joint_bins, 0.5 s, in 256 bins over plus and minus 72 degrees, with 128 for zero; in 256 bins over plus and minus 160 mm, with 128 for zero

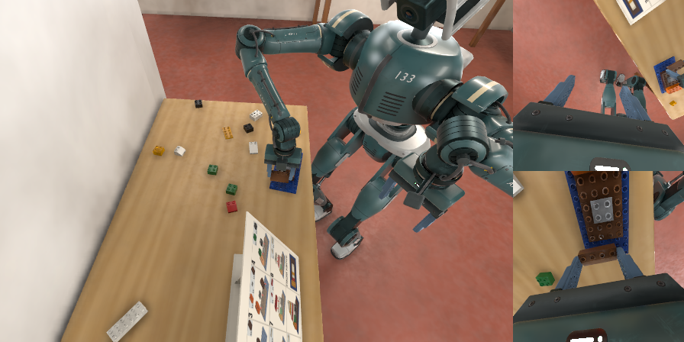R joints 95 22 -113 107 88 -68 -144, 395 -53 59, 1 0 -100, -74 67 0, 62. L joints 103 68 -74 118 108 -111 53, 357 298 304, 1 -1 -100, -1 -100 1, 82. Torso joints 324. Base. Camera 782 373 815, -34 -51 -79, -84 54 2

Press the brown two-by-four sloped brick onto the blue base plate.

129 125 127 129 129 129 136 123 128 128 128 128 128 128 128 191 129 128 128 128
